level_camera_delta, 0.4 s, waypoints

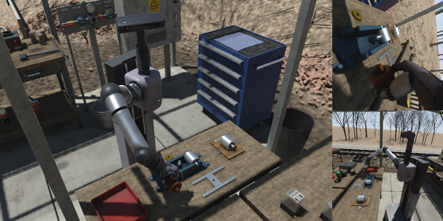R -16 909 725, 14 94 -30, 85 5 53, 49, tips 15 12 105, 19 74 107, 5 73 106, -9 35 47. Base. Camera 1870, -3 59 81, 100 4 0

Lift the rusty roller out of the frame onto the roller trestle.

R503565483499501500485t499539485i500488500m499474493r500501499 B500500500
